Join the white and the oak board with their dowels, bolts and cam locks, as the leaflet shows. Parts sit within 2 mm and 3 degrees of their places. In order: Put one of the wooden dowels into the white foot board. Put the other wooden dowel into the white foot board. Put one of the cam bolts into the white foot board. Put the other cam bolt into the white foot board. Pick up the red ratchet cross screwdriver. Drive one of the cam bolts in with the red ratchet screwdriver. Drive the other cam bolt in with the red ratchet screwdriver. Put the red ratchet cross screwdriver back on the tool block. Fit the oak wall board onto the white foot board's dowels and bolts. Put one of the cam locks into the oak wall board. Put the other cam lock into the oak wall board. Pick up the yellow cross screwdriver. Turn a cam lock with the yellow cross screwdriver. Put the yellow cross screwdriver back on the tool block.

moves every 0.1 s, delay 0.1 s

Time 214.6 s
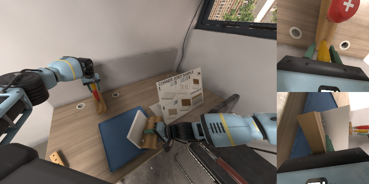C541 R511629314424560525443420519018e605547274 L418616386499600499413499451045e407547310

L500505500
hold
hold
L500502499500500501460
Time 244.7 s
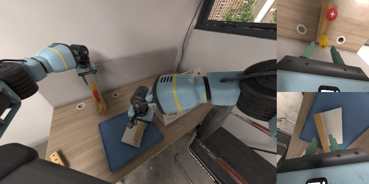C541 R503613317498600502404498530040e565528286 L418594385499600503413500450055e402539309

R506482488510500505500e517470489 L501481486512500501500
R506487486511500506500e517472488 L502488484513501501500
R507487485512500506500 L502488484513501501500
R508488485512500506500 L503489484514500501500
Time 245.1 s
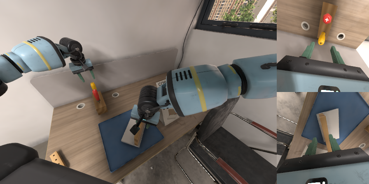C541 R505605312491598517405487528040e573515281 L418585380497598521413507452055e388534300

R508489485512500506500 L503489483514500501500
R505493489508500504500 L502492488510500501500
R501497495
R500500500
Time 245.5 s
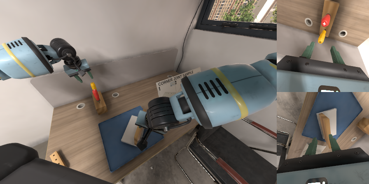C541 R508601306484594531406476526040e579507277 L419580374495593537413514454055e377534291

hold
hold
hold
L500500499
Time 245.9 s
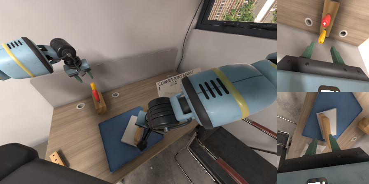C541 R508601306485594531406476526040e579507276 L419581374495593537413514454055e377534290

L499500498
L499499498
hold
hold
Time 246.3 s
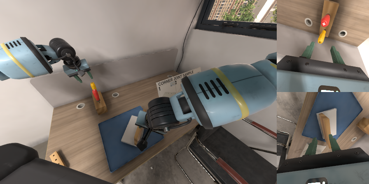C541 R508601306485594530406476526040e579507276 L419580373495593537413514454055e377534290

hold
hold
hold
hold
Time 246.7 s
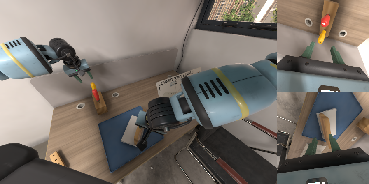C541 R508601306485594530406476526040e579507276 L419580373495593537413514454055e377534290

hold
hold
hold
hold
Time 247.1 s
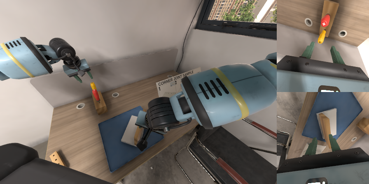C541 R508601306485594530406476526040e579507276 L419580373495593537413514454055e377534290

done
